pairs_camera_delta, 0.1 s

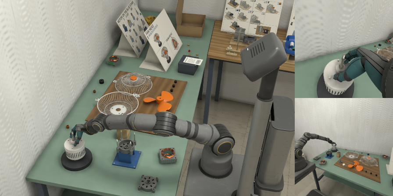R -344 197 1720, -49 81 33, -39 -54 75, 47, tips 12 10 105, 18 69 106, 4 69 105. Base. Camera 1297, -1 -81 -59

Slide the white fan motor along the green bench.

position x=+0 y=+0 z=+0 grip=-11 thumb thumb_x=+0 thumb_y=+7 thumb_z=+0 index index_x=+0 index_y=-5 index_z=+0 middle middle_x=+0 middle_y=-5 middle_z=+0
